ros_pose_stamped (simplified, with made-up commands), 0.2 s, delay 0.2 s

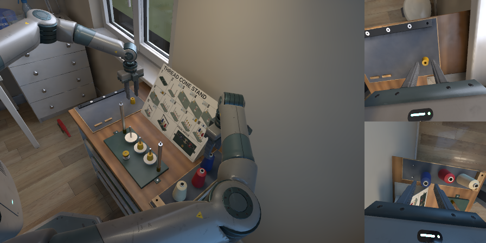R 737 -192 143, 0 0 -100, -100 -5 0, 60. L 691 368 64, 0 0 -100, 100 4 0, 40. Base. Camera 269 -418 798, 52 46 -72, 75 -64 13
right_pose: {position: {x: 0.7372, y: -0.1915, z: 0.1426}, orientation: {x: -0.724, y: 0.690, z: -0.001, w: 0.002}}
right_gripper: {position: 0.0597}
left_pose: {position: {x: 0.6913, y: 0.3682, z: 0.0645}, orientation: {x: -0.692, y: -0.722, z: -0.001, w: 0.001}}
left_gripper: {position: 0.0402}
base: {forward: 0.0000, left: 0.0000, turn_left: 0.000}

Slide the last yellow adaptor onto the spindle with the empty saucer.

right_pose: {position: {x: 0.7361, y: -0.1926, z: 0.1301}, orientation: {x: -0.724, y: 0.690, z: -0.001, w: 0.003}}
left_pose: {position: {x: 0.6913, y: 0.3674, z: 0.0527}, orientation: {x: -0.692, y: -0.722, z: -0.001, w: 0.001}}
base: {forward: 0.0000, left: -0.0001, turn_left: 0.000}
